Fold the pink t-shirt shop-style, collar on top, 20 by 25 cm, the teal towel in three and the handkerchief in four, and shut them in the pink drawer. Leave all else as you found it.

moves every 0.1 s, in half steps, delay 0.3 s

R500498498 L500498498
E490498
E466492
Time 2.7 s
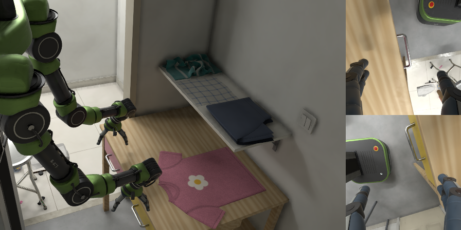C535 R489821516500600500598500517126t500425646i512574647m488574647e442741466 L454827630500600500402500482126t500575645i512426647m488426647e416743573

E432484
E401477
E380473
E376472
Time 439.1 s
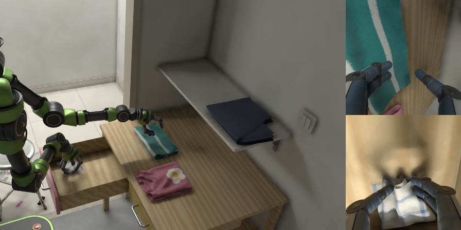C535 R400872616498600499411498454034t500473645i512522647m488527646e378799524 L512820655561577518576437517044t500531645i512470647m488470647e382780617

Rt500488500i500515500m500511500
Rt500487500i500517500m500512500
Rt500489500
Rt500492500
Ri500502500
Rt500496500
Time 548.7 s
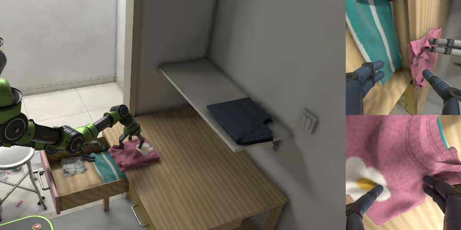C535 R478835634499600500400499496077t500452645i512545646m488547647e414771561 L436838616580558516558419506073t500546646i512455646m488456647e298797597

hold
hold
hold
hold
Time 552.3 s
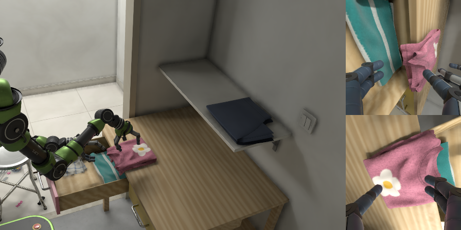C535 R477819616526596508407527476081t500450645i512548646m488549647e400791539 L436838617580558517558419507075t500547646i512454646m488454647e298797597

R491494476504490488500
R489494479504492488500t500499500m500501500 L498500499500500497500
R486496479505492486500t500499500
R483496479505492486500t500498500i500501500m500502500 Lt500501500i500499500m500499500
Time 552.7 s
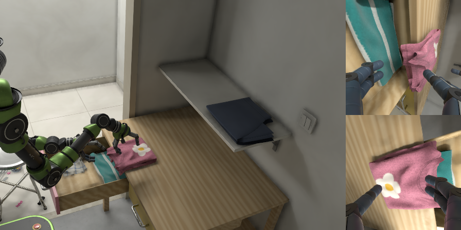C535 R476818611533594511411535471083t500449645i512550646m488549647e396794532 L436839617580558517558419507076t500547646i512454646m488454647e298797597

R480498480505492486500
R477500480507492488500t500498500i500502500m500502500 L500500500t500501500i500498500m500499500
R476504479507490488500
R474506478508490486500i500502500m500502500 L503500500t500501500m500499500
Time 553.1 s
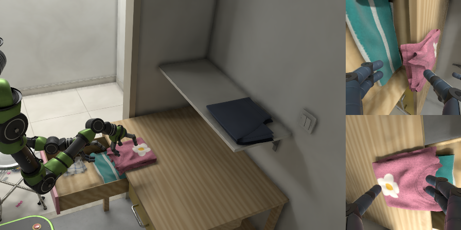C535 R474817607540590516416543467085t500448645i512551646m488551647e391797525 L435839617581557516557418507078t500548646i512454646m488453647e298797597

R474508478508492486500t500499500
R473508477507492488500t500498500i500502500m500502500 L503500500t500501500i500499500m500498500
R474510478505492486500 L502500501501498498500t500501500
R473510479505492486500t500498500i500502500m500502500 L503500502t500502500i500499500
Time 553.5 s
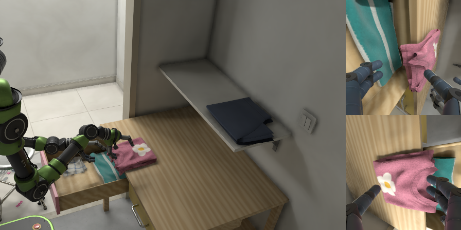C535 R470818604546586522422551465089t500447646i512552647m488552647e385800516 L436839617581557516557418507079t500549646i512452646m488453647e298797597

R472512481507492485500 L504500501t500501500i500499500
R472512481508492486500 L504500501500500497500t500502500i500498500m500499500
R473514482508490486500t500499500i500501500 L504500501t500501500
R477514485507490488500t500499500i500502500m500501500 L503500502t500502500i500498500m500498500
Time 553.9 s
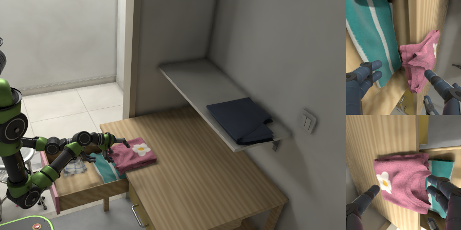C535 R465820600552581528428559463092t500445646i512554647m488554647e379801508 L437839618581556517556418507082t500550646i512452646m488451647e299798597

R478514486507492488500t500499500 L503500502501498498500
R480514487507492488500i500501500 L505500504t500502500i500498500m500498500
R483516489507494488500 L506500502500498497500
R486516492507494488500t500499500i500501500m500502500 L506500502501500496500i500498500m500498500
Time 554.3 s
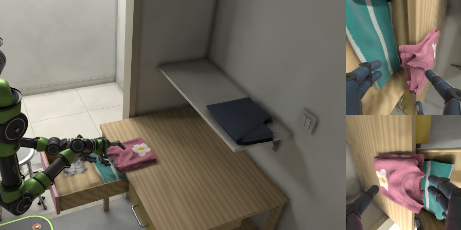C535 R461822598557575535436566462094t500444646i512555647m488555647e374801499 L438839618581555517555417507085t500551646i512450646m488450647e300798597

R488518493507496488500 L506500502t500501500
R489520494507496488500t500498500 L506500502t500502500m500498500
R489522494506498489500i500501500 L506500502501498498500i500499500
R489524494507498490500m500501500 L505502504i500498500m500498500
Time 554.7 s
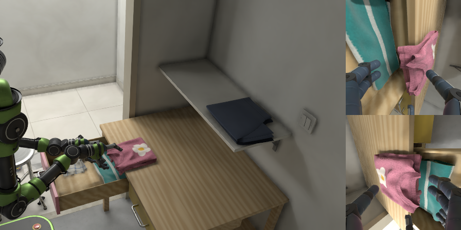C535 R458825596561569540442573463096t500443646i512556647m488556647e371801493 L439839619582554518553416507088t500553646i512448647m488448647e302798597

R489526494507498490500i500501500 L505500504500498497500t500501500
R490526493507498490500 L506500502t500501500
R492526494507498490500 L506500502501500496500i500499500
R492524494507498490500 L506500502t500502500i500498500m500498500
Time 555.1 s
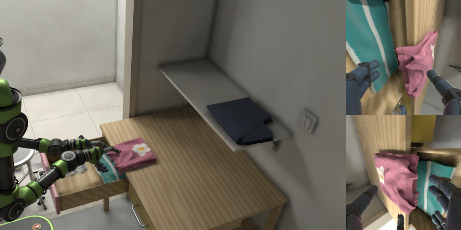C535 R457829595564563544448578465098t500442646i512557647m488557647e369800490 L440840620583553519553415507091t500554646i512447647m488447647e303799597

R492522497506498489500 L506500502
R492518497506498489500 L506500502500498497500t500502500
R496516499505498494500 L506500502i500499500
R500516500 L505500504t500502500i500498500m500498500
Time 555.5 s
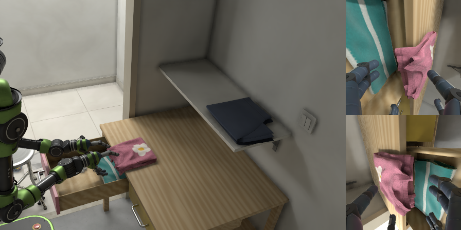C535 R455834594567557547453582468098t500442646i512557647m488557647e368800489 L441840620584551519551414507093t500556646i512445647m488445647e304799598

R506516502 L505500504501500498500t500501500
R509514504 L505502504t500501500
R511514506 L506500502501498498500
R512512507 L506500502500498497500t500501500i500499500m500499500
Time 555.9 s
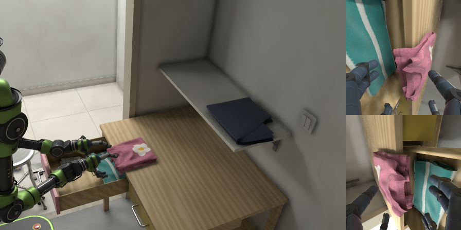C535 R455837594569553549457585469098t500442646i512557647m488557647e368800488 L443840621584550520550414507097t500558646i512444647m488444647e306799598

R514512508 L504498501
R514508508 L504500501501500498500
L502500501501500498500
R503502502 L500500500
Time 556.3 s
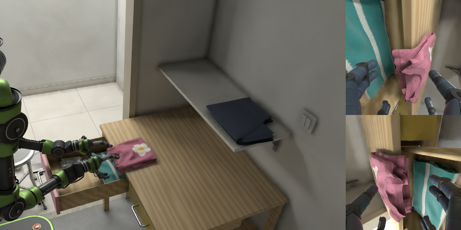C535 R457840596569553549457585469098t500442646i512557647m488557647e369800491 L444840621585549521549413508098t500558646i512443647m488443647e307800598

R500500500
hold
hold
R504500501501500498500t500499500i500501500m500501500 L506502502t500502500i500498500m500498500
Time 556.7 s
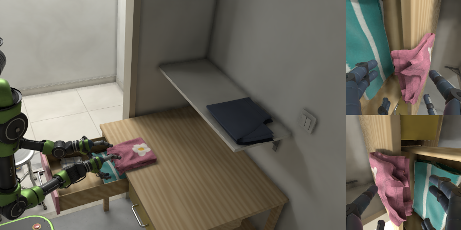C535 R459841597569553549457585469098t500442646i512557647m488557647e370801493 L445841622585549521548413507099t500559646i512443647m488443647e308800598

R510500503 L512504504t500503500i500497500m500497500
R516500505502500497500 L518504506500498500500
R518500506 L522504507i500498500
R517500508502500497500 L522504507500498503500
R518500509 L521502509
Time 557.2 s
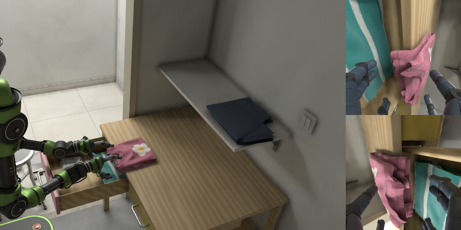C535 R460841597569552550457585470100t500441646i512558647m488558647e371801494 L446841622585548521548413507103t500561646i512441647m488441647e309800598

R521500509 L521500511
R523498510501500498500 L523500513500498500500
R526500512 L525500514
R529498515 L529498515500496500500
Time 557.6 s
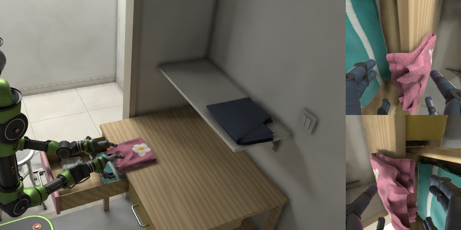C535 R464841599570551550458586471100t500441646i512558647m488558647e372801497 L450842624584549522549413508104t500561646i512439647m488440647e314801599

R532498517 L531500516
R531498516 L532498517
R528498516 L528500516500498500500
R523498513 L525496514
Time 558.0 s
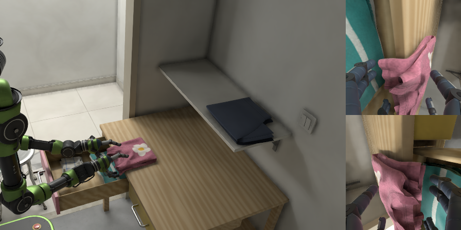C535 R469841601570550550459587471100t500441646i512558647m488558647e375801501 L455842627584549523549413509104t500561646i512439647m488440647e319801599

R517498508 L517498508
Rt500502500i500498500m500498500 Lm500499500
R500496500t500504500 L500498500t500497500i500503500m500502500
R497496498t500503500i500497500 L496496499t500498500
